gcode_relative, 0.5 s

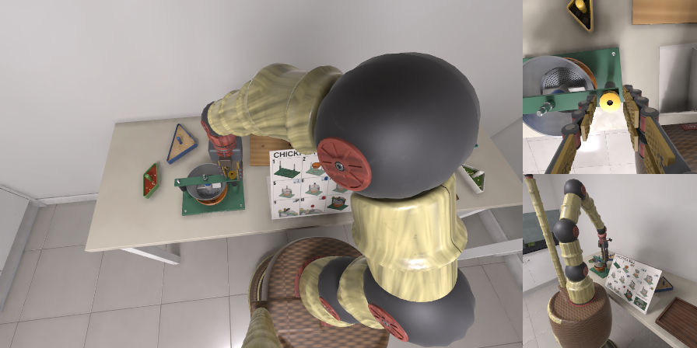R 405 274 183, 0 1 -100, -1 -100 -1, 39. Camera 39 192 873, 46 -3 -89, -5 -100 0

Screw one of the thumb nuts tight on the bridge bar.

G91 G1 X-0.1 Y0.3 Z0.8 A-0.6 B0.0 C18.7 S39.0
